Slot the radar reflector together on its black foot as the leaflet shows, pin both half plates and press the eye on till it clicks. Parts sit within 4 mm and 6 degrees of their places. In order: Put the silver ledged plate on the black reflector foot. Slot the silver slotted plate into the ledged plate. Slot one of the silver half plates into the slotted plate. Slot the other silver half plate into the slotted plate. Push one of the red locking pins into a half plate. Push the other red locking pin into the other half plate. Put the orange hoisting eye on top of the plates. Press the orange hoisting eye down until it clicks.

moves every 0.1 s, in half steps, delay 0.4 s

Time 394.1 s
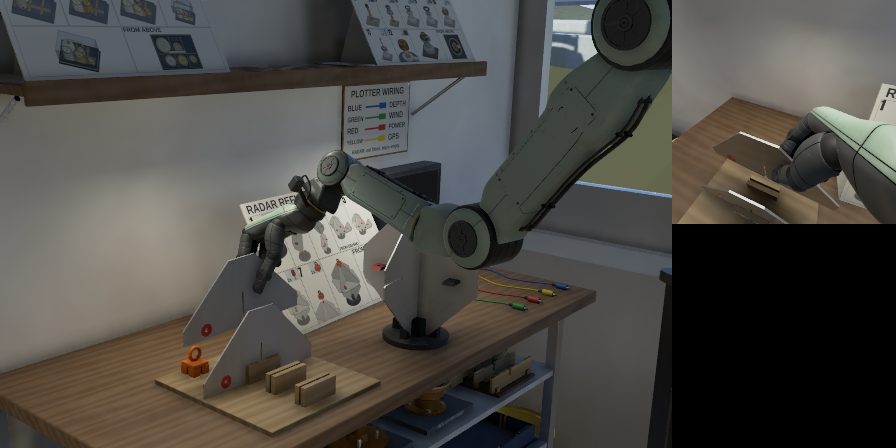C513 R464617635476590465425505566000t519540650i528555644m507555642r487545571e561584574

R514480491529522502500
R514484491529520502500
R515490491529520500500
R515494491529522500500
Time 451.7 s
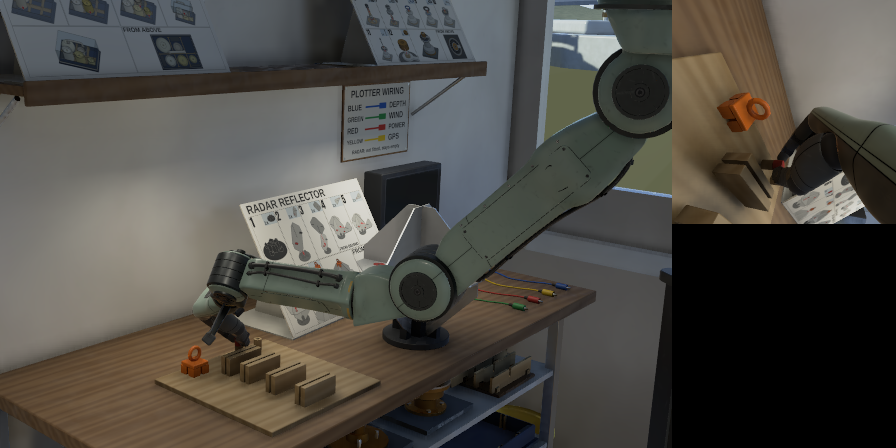C513 R456650642539576552425493565001t519540648i522569650m508553584r487548575e537595560

R500480500m500500497r500501497
R502470499m500501497r500501497
R502468499
R500474500
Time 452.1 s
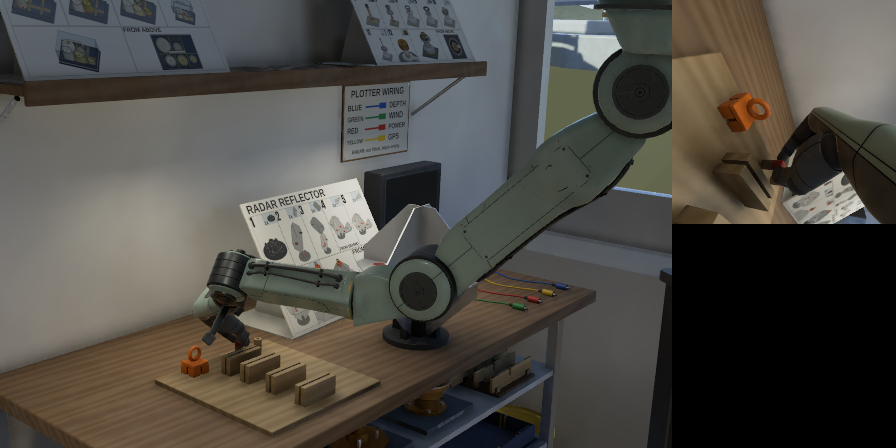C513 R456650642539576552425493565002t519540648i522569650m508553579r487549571e537595560

R500484500t503519494r500502499
R501492502
R501498502
hold
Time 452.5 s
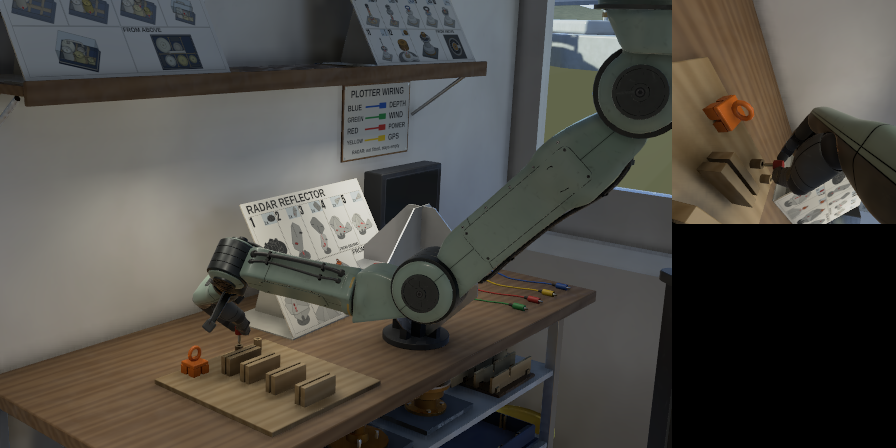C513 R456643642538576552425493565002t519540648i522569650m508554576r487550568e538596560

hold
hold
R506484504
R516466510
R534454521
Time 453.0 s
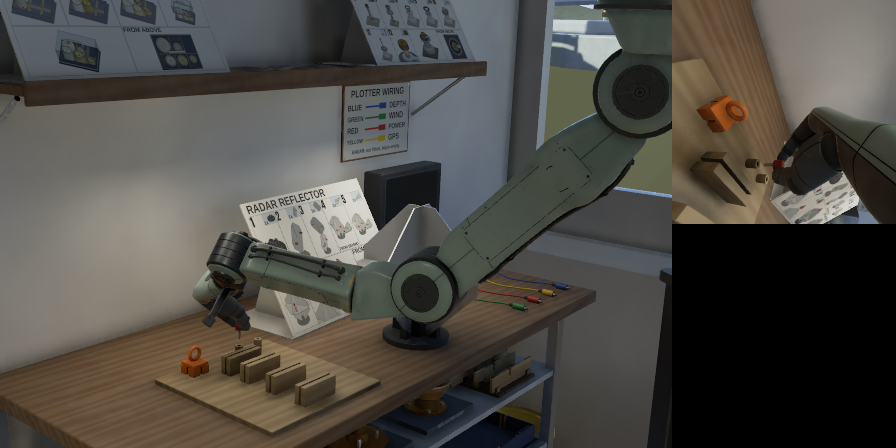C513 R456642642538576552425493565002t519540648i522569650m508554576r487552567e537595560

R551448534500498500500
R562446542500496500500
R569448547
R574450549500498500500t504520494
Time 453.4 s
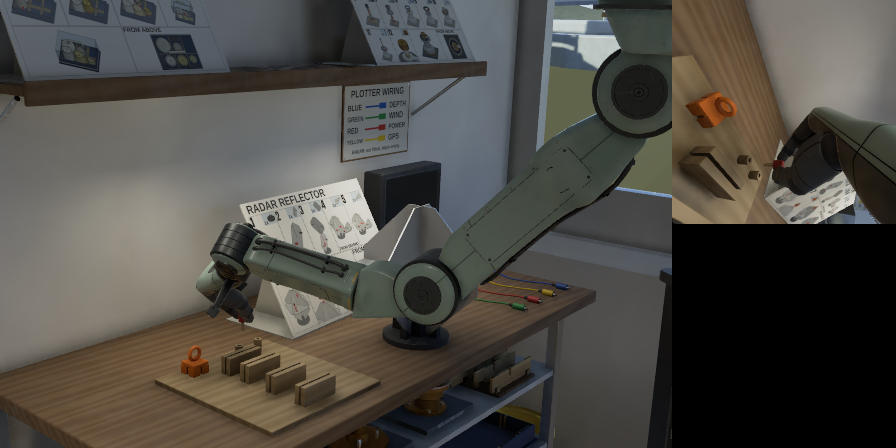C513 R458637644538576552424493565002t519540648i522569650m508554576r487552567e539596560

R574454549
R577462550500498500500
R577466552
R579470551502498499500
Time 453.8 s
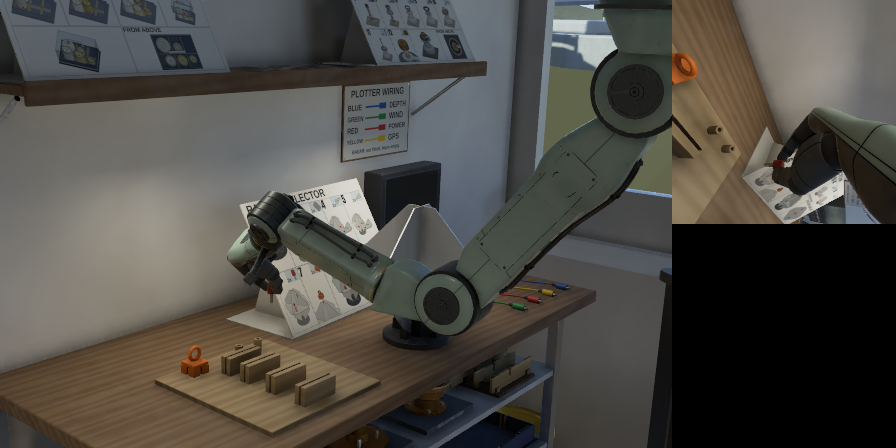C513 R472625654537577553423493563002t519540648i522569650m508554576r487552567e547601563

R581476550
R584478551500498500500
R584482551500496500500
R582490552
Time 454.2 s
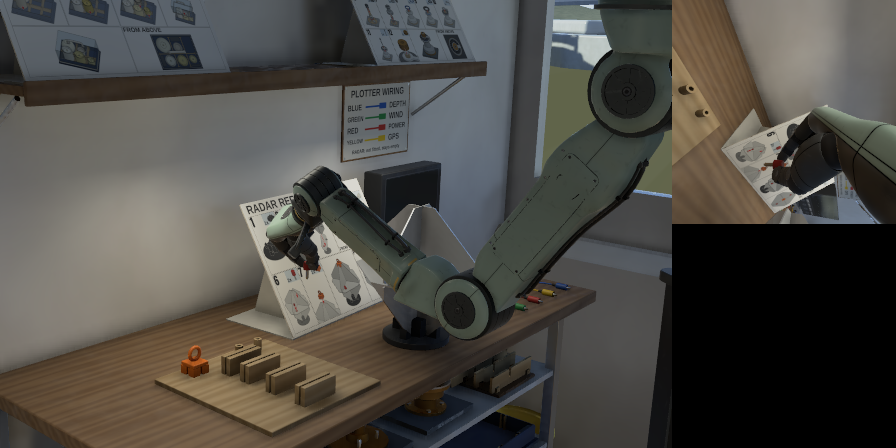C513 R490617665535577554422492562002t519540649i522569650m508554576r487552567e556605567

R577496548502498499500
R564502538
R550508527
R533506520500500500500
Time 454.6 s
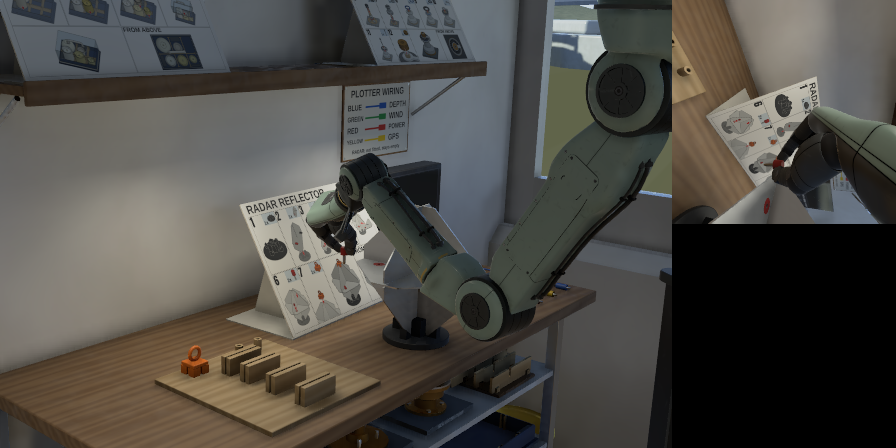C513 R510612678533577555420492559002t519540649i522569650m508554576r487552567e566607573

R521504512
R512504507
R509504505
R505500502
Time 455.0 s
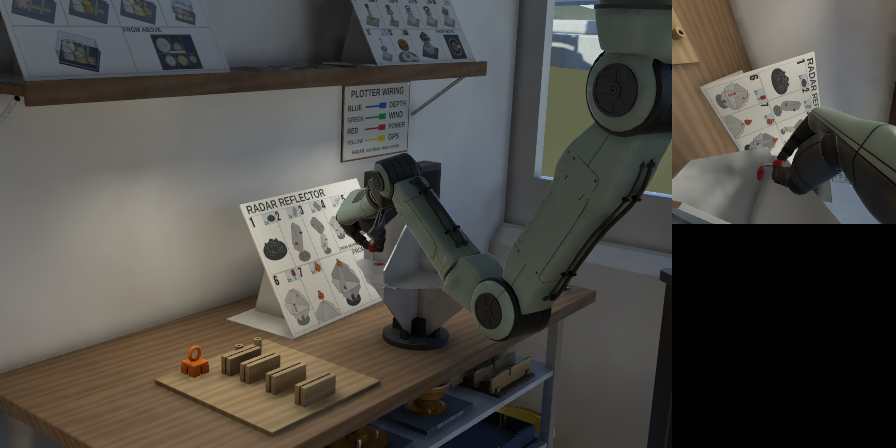C513 R521613685533576556419492559002t519540649i522569650m508554576r487552567e571608574

R503500501500498500500
hold
hold
hold
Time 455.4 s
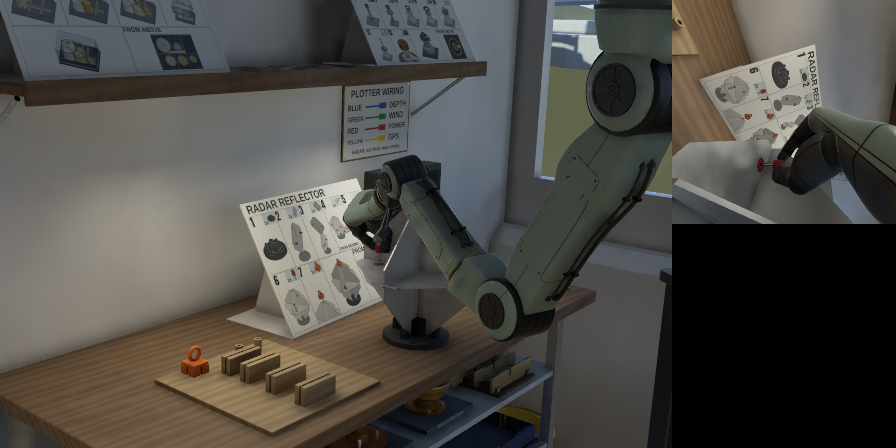C513 R524614686533576556419492559002t519540649i522569650m508554576r487552567e573608575

R501500497503500501500
R501500497504500503500
R501504497
R501508497
R500516500
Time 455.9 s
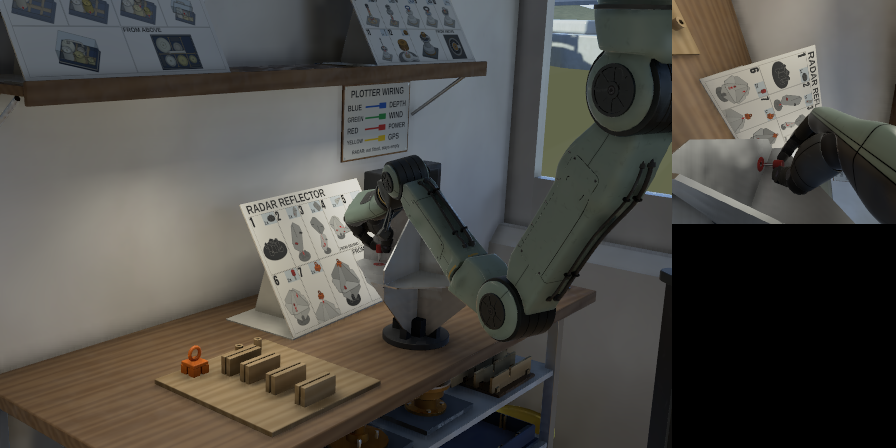C513 R524614687532576556419492558002t519540649i522569650m508554576r487552567e573608575

R500518500
R500510500t505520493i503483494
R500502500501498502500
hold
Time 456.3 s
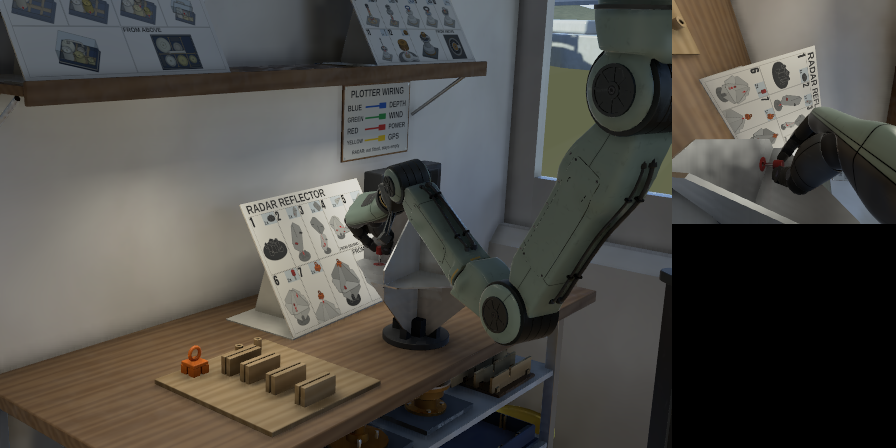C513 R524615686531576557419490558002t519540649i522569650m508554576r487552567e574609573

R500500500500500500500
R500500500
R500508500
R500514500
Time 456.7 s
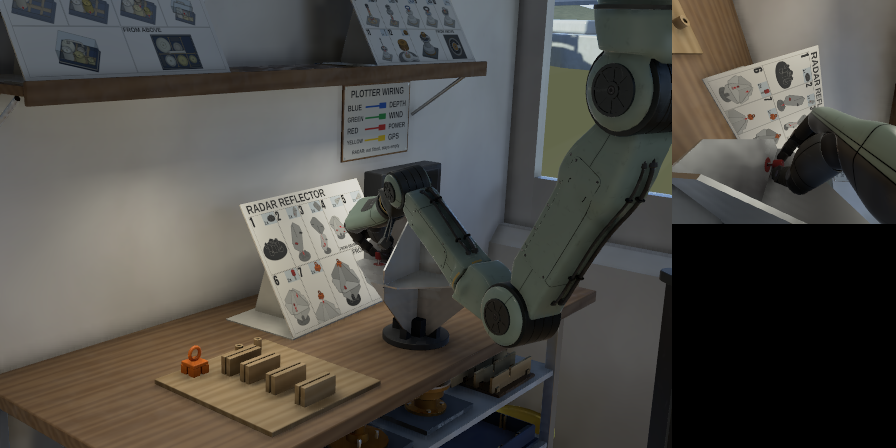C513 R524617686531576557419490557002t520541648i522569650m508554576r487552567e575610573

R500514500
R500510500
hold
hold
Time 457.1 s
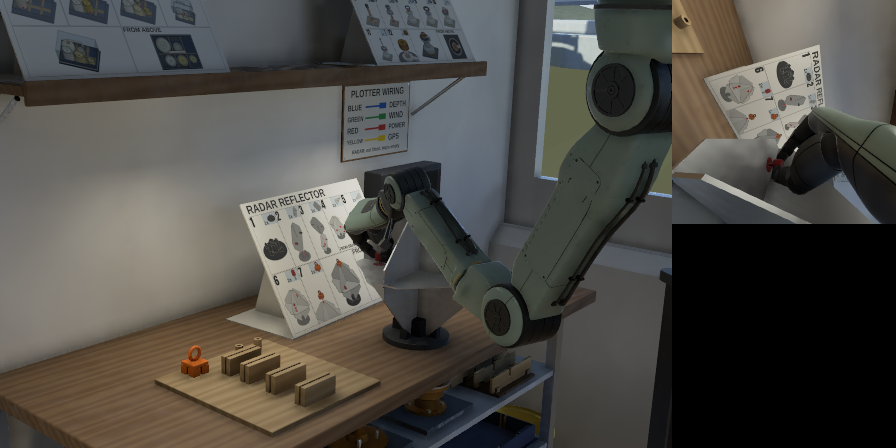C513 R524619686531576557419490557002t520541648i522569650m508554576r487552567e575610572

Rt503513496i501487496
R500502500502500499500t501504499i500496499
Rt500499500i501500500
R500502500502500499500i501500500
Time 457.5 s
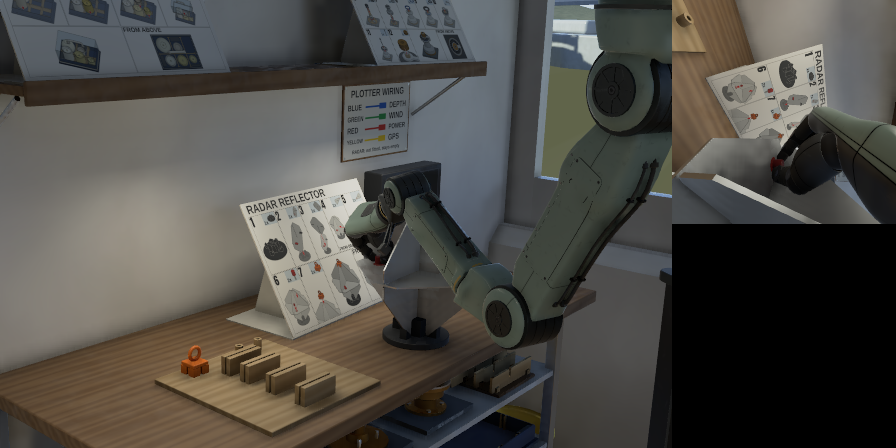C513 R524620686531576557419490557001t520541648i522570650m508554576r487552567e575610572

R500500500t500499500i500500499
R499498498t501499500i500500499
R497482495t501496500i499503499
R490466487498500501500t501492500i499508500m500500502r500498504
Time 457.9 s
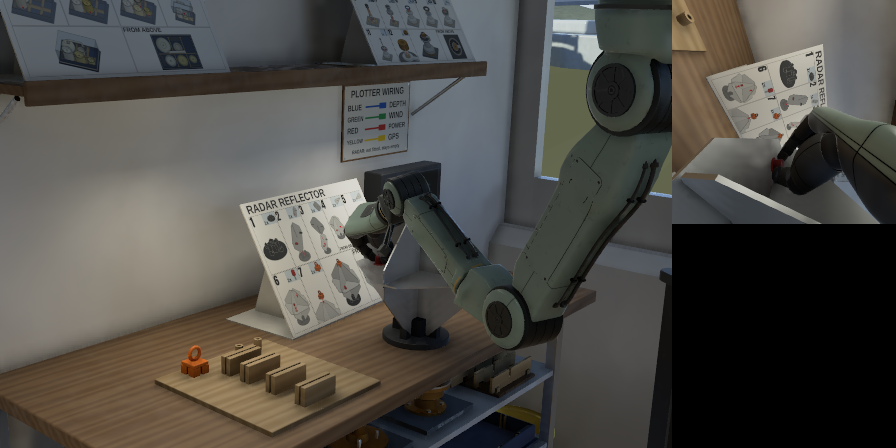C513 R524620686531575558419490557003t519540648i522571651m508554576r487552567e575611571

R472460473496500502500t500489500i498511500m500501505r500499506
R452464458495502503500t500489500i498511500m500499506r500499506
R432482448494502501500t500490500i499511500m499500507r500499507
R417502441493502499500t500494500i499507500
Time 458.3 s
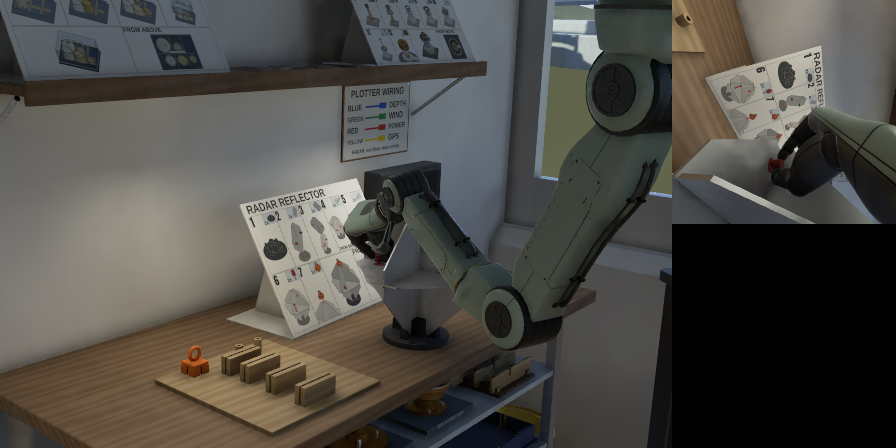C513 R523616685531575558419490557009t520536648i522575650m508554576r487552568e574610572

R414512439494502501500r500498505
R415514436494502501500m500500503
R416518438492502502500
R414518439492502502500
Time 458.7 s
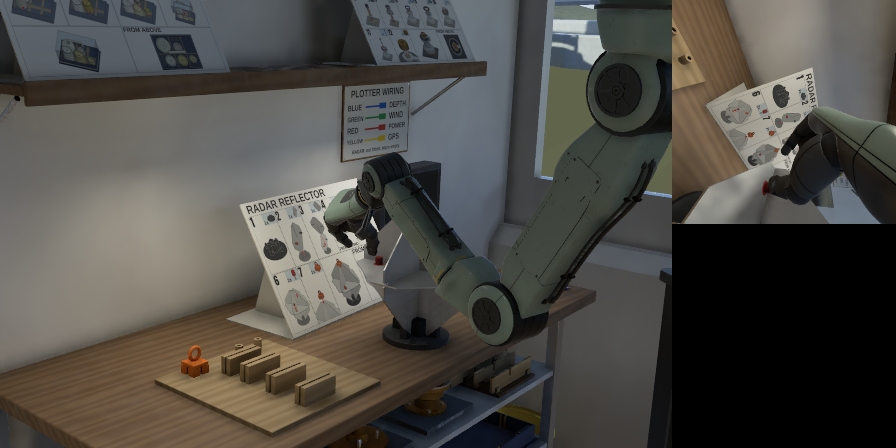C513 R512612675531578555419491558027t520525648i520587650m508554583r487550576e569609571

R414520439492502502500m500500502
R416520438492502502500
R417522440494502501500m500499502
R417520440494502501500
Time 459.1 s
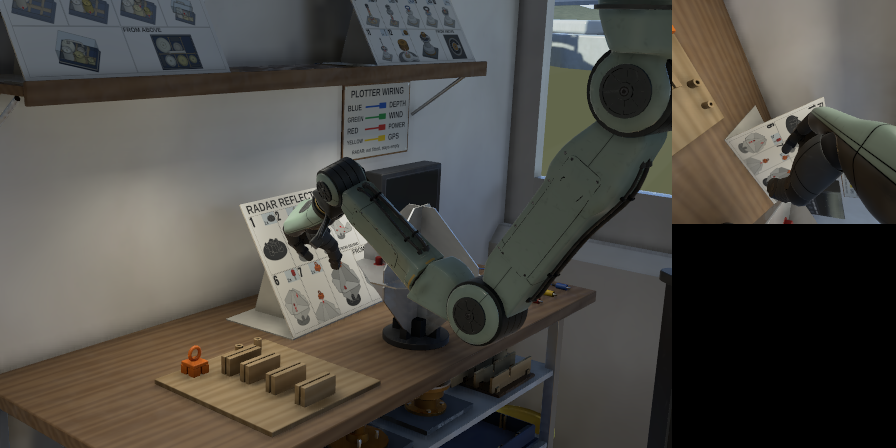C513 R492616661532581550421494560030t520523648i520590650m508554587r487548579e560607567

R420520442493502503500
R424518445493502503500m500500501
R423522443495502503500
R419526441495502503500
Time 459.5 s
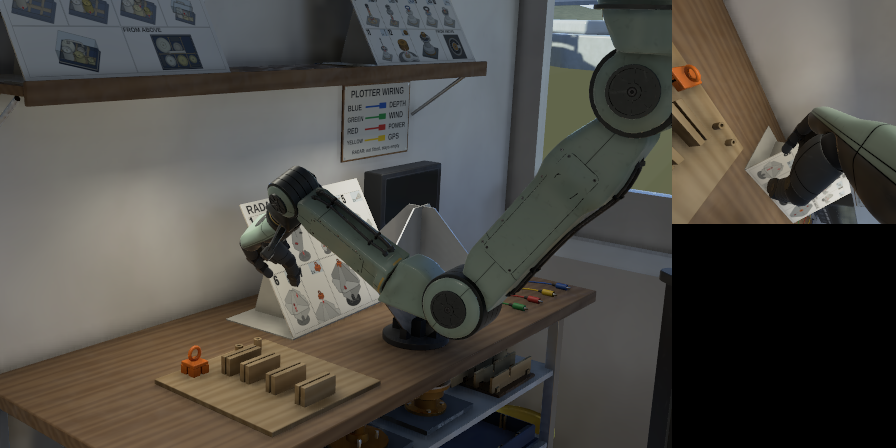C513 R473621647533583545422497562030t520523648i520590650m508553589r487548579e550603564

R418532439495500503500
R421534440495500504500
R430540444495500504500
R440542451495500504500
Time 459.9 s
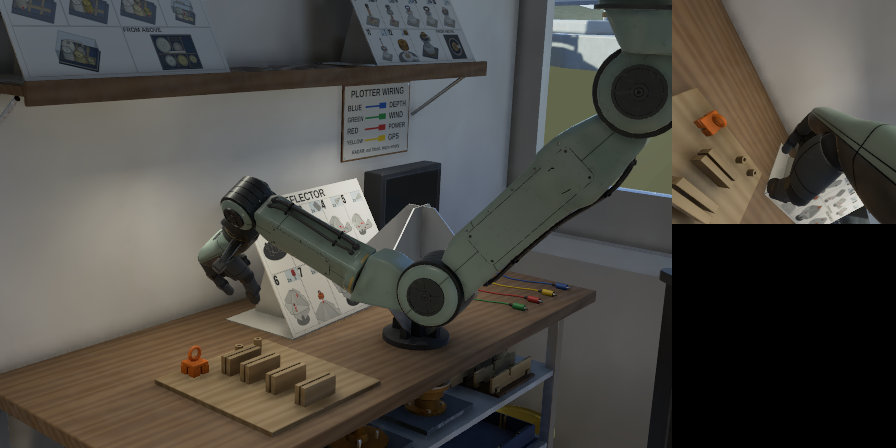C513 R456626634532586540423499564029t520523648i520590650m508553590r487548579e540597561

R459536464
R476526476
R488516488499500503500
R493508494
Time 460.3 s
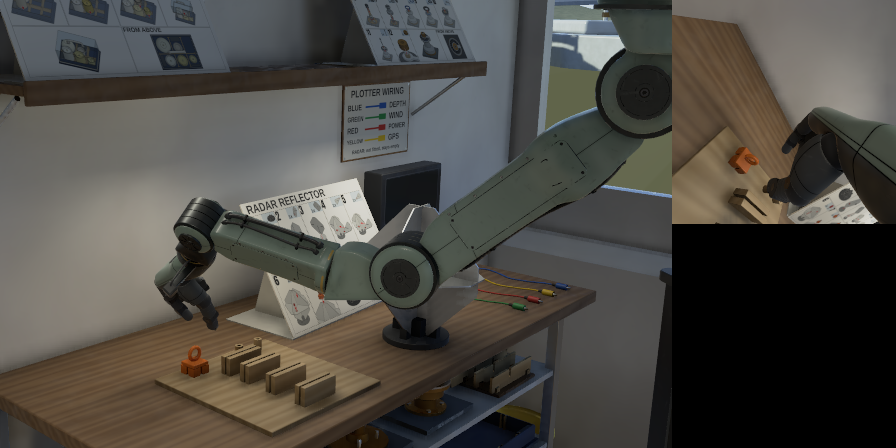C513 R439634621532587537424500565029t520523648i520590650m508553590r487548579e529589557

R496504497498500501500
hold
hold
R504516505
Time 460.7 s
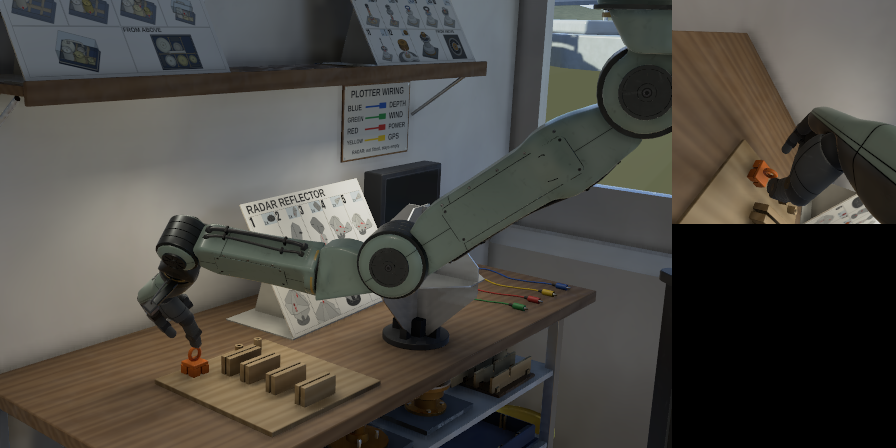C513 R434640617531588536424500565029t520523648i520590650m508553590r487548579e524584555

R508536507500498500500
R509550509
R509554509
R508544507
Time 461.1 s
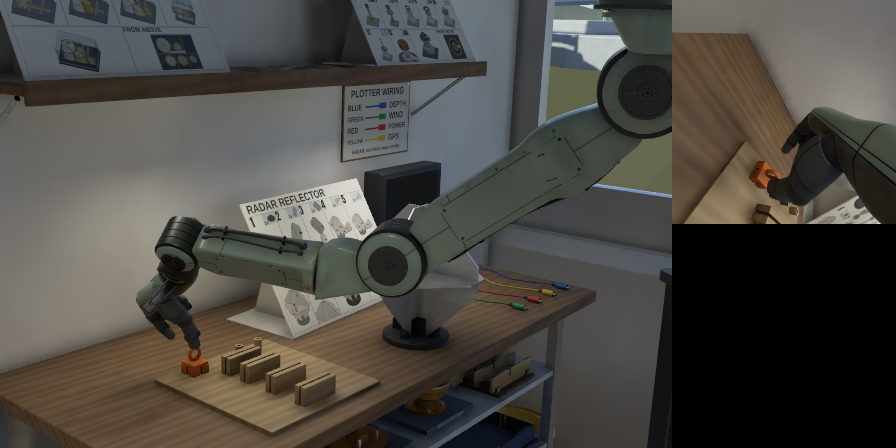C513 R434641617531588536424500565029t520523648i520590650m508553590r487548579e524584555

R505530506
hold
R502502499
hold
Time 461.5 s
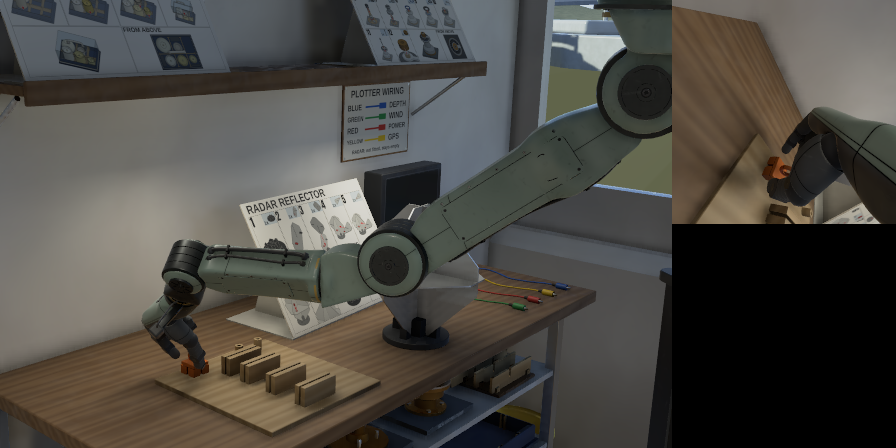C513 R435651618531588536424500565029t520523648i520590650m508553590r487548579e524584556

hold
Rt500502500i500498500
R500500500t500505500i500495500
Ri500495500
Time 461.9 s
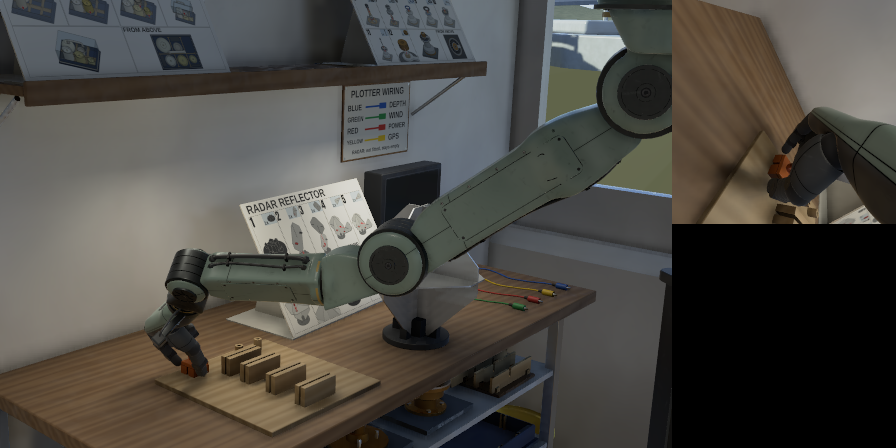C513 R436654619531588536424500565029t520523648i520590650m508553590r487548579e524584556

Rt500504500i500495500
Rt500503500i500495500
Rt499503500i500495500
Rt500504500i501494500
R500500500t499500500i500499500
Rt501506499i501493498m500500499r500500499
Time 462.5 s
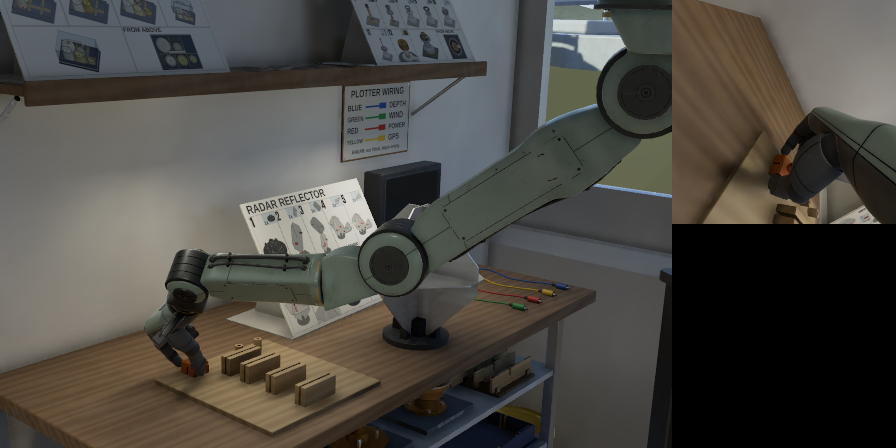C513 R436654619530588536424500565022t520527649i520585650m508553590r487548579e524584556

Rt501513497i501486496m500499496r500500497
Rt502519495i503481494r500500496
Rt502519495m500500496
Rt502519495i503482495m500500496r500500497
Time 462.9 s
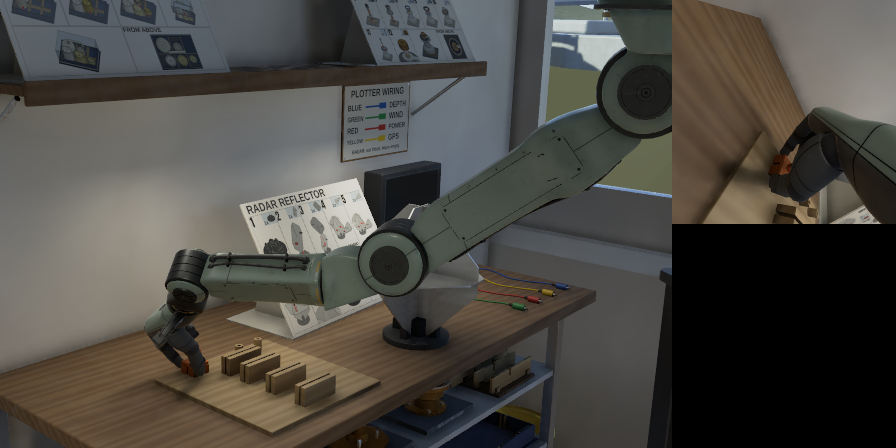C513 R436654619530588536424500565019t519529649i520581651m508553590r487548579e524584556

Rm500500496r500500497
Rm500500496r500500497
R500498500m500500496r500501497
R500486500m500500496r500501497
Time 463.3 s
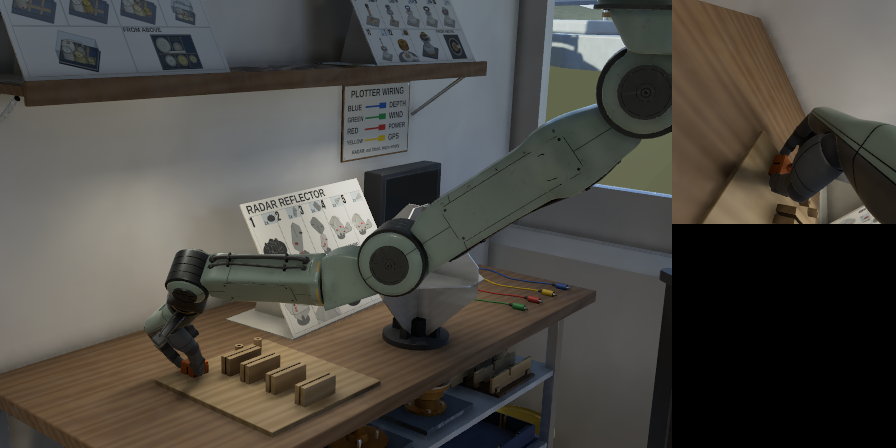C513 R436654619530588536424500565016t520530648i521579650m508552586r487548576e524584556

R500474500
R500470500m500501497r500501497
R502474499
R500482500
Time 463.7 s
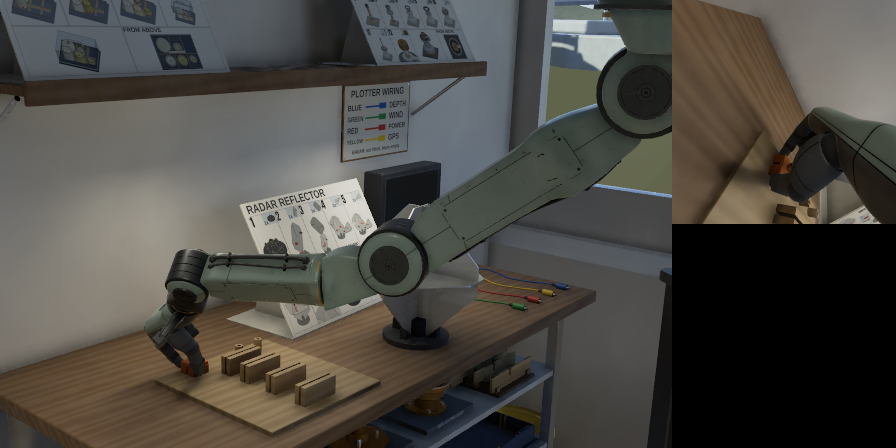C513 R436654619530588536424500565016t520531648i521580650m508552581r487549572e524584556

R500488500m500501499r500502499
hold
R500498500
hold
